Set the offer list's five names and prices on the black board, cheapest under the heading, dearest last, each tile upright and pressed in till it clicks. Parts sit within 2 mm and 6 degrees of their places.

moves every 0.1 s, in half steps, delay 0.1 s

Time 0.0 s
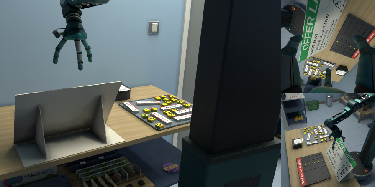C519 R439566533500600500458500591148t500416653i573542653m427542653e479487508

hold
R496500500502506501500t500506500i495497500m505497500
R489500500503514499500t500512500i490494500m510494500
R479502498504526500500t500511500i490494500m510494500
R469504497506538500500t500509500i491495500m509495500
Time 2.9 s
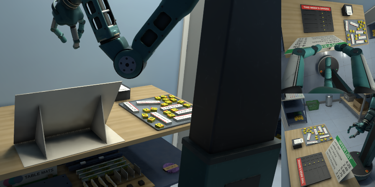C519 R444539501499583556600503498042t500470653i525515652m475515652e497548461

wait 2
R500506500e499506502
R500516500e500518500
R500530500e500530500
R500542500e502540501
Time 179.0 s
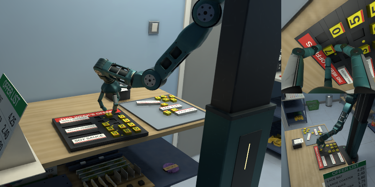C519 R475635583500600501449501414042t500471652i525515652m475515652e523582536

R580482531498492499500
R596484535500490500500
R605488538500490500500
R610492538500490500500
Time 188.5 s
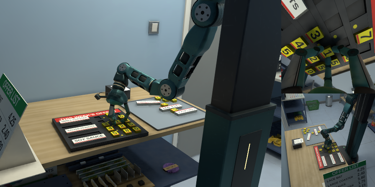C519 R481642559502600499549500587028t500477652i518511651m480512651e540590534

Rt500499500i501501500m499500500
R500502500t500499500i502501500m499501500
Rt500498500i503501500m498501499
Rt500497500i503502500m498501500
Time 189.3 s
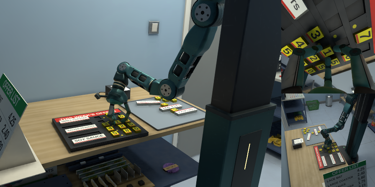C519 R481640559502600499549500587037t500473652i523513651m476514652e540590534

R500486500i502501501
R500490500t500499501m499501501
Rt500499500
hold
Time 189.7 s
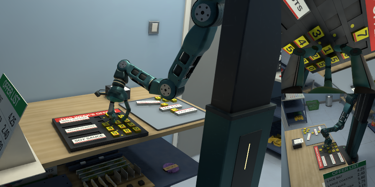C519 R481638559502600499549500587041t500471652i524514652m475514653e540590534

R500500500
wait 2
R505496493t500505500i497498501m505497500
R510494485
R517494472t500505500i496498500m505497500
R521494463499500502500t500505500i495497500m505497500
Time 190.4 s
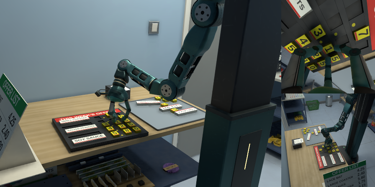C519 R483637557502600499549500587033t500475652i522513653m479512653e542591532

R521498461t500505500i495497500m505497500
R522502464501500503500t500505500i495497500m505497500
R518504470t500505500i495497500m505497500
R512506479t500505500i495497500m505497500
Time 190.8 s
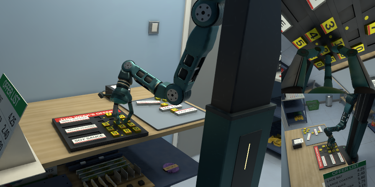C519 R487637549500600500549500587021t500481652i517510653m484509653e548593526

Rt500505500i495497500m505497500
R501502498t500505500i495497499m505497499
Rt500505500i495497499m505497499
Rt500505500i495497500m505497500
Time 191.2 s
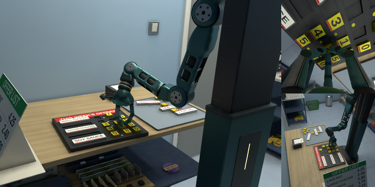C519 R488638547500600500549500587008t500487653i511506653m490506653e549594525

Rt500505500i496498500m504498500
Rt500505500i496497500m504498500
R500508500t500502499i497498498m504498498
R500516500t500505498i494496497m507496497
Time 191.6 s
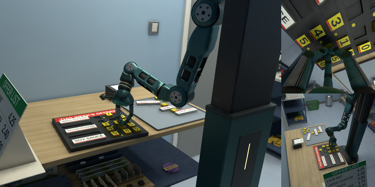C519 R488638547500600500549500587000t500492653i508504653m493504654e549594525

R501522498
R500522500t500507497i491495495m510494495
R500510500t500513493i484491490m517490489
R499494504500502500500t500518489i478487484m522487484
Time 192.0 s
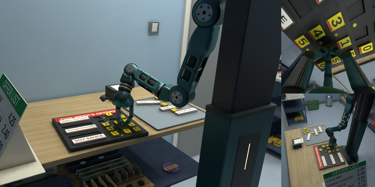C519 R488639547500600500549500587000t500492653i507504653m494504653e549594525

R485486522500510500500t500517490
R475484542500518500500i479488485
R472492551500522500500
R475502548500522500500
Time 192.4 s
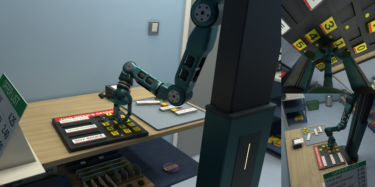C519 R485637553500600500557500582000t500493652i506503652m494503653e545592529

R484510530500514500500
R492516510
R498522499
R501522498t500511494i486492491m515492491
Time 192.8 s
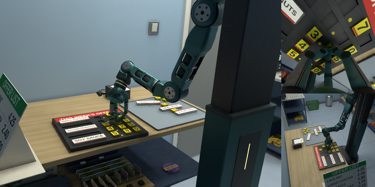C519 R482639558500600499564500577000t500493652i506503652m494503652e544591531

R501508498t500515491i481489486m520488486
R497492497t500516490i479488485m521488485
R473484486
R451482472
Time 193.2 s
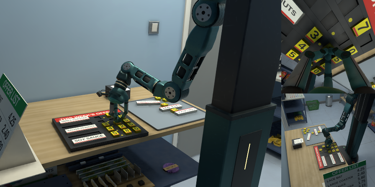C519 R481638558500600500564500577000t500493652i506503652m494503653e542591531

R443492463
R447504465
R465512480
R487518495
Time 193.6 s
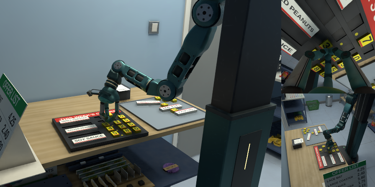C519 R469638551501600500564500577000t500493652i506503652m494503653e536589531

R500522500
R502522501t500510494i486492491m514492491
R502508501t500509496i488493493m513493493
R503492497501502498500t500515492i481489487m520489487
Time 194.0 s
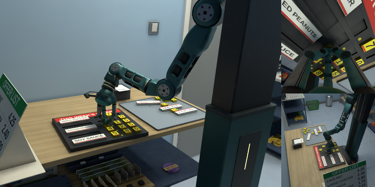C519 R469639551499600500564501577000t500493652i506503652m495503652e536589531

R512484479500510500500t500517491i479488485m522488485
R525484458500518500500t500517490
R535492447500522500500
R532502450500522500500
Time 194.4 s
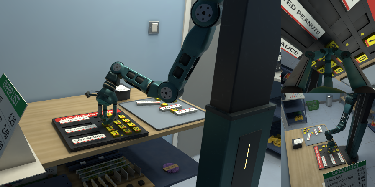C519 R472637545500600500571500571000t500493652i506503652m494503653e543592525

R518512470500514500500
R504518491
R497524501t500513492i483490488m518490487
R499522502t500507496i491495494m510494494
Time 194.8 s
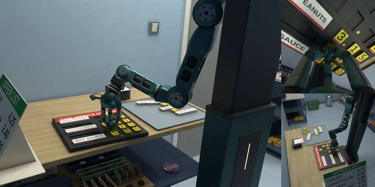C519 R475639539500600500576500565000t500493652i506503652m494503653e547594522

R499508502t500511494i485491490m516491490
R501492498t500516490i480488485m521488485
R510484478i479488485
R522484459
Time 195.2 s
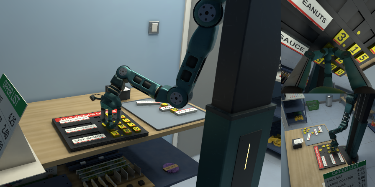C519 R475639539500600500576500565000t500493652i506503652m494503653e547594522

R533494448t500516491m522488485
R532502450
R518512470
R504518491
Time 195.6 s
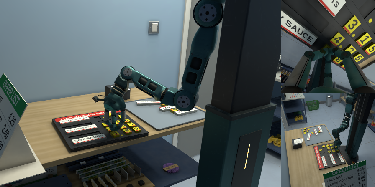C519 R481637528500600501576500565000t500493652i506503652m494503653e555595517

R497524501
R497522501t500510494i487492491m514492490
R497508501t500515491i481489486m520489486
R501492503t500516490i479488485m521488485
